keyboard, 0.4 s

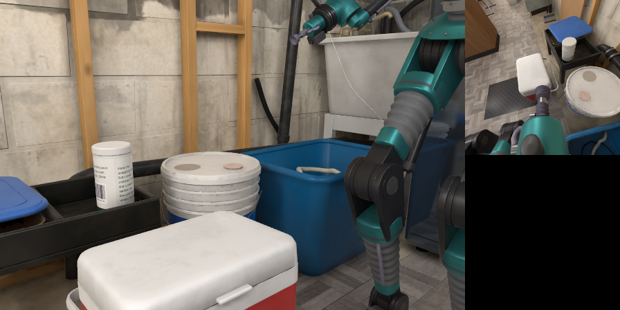R 152 -66 973, -74 50 -46, -53 -1 85, 40. Camera 675, 0 23 97, 100 0 0

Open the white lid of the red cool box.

> a4 f3 s10 k1 l1
